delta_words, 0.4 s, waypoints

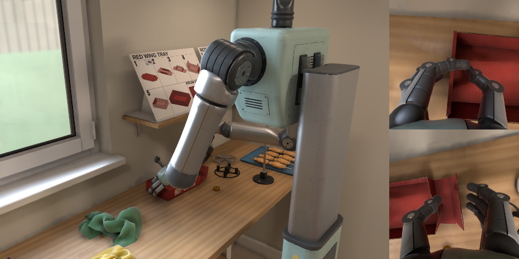R 7 670 1573, -34 87 34, 71 0 71, 49, tips 0 -34 145, 23 33 146, 0 33 146, -23 32 147. L -160 721 1369, -47 79 39, 64 1 76, 59, tips 0 31 145, 23 16 125, 0 -46 147, -23 -31 147. Base. Camera 757, 0 31 95, 100 0 0

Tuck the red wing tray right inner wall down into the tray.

R left 11 down 57 near 10 tipnear 2 tipright 2 close 1t500500500i500500500m500500500r500500500 L down 8 near 1 tipnear 1t500500500i500493504m500500500r500500500 B500500500
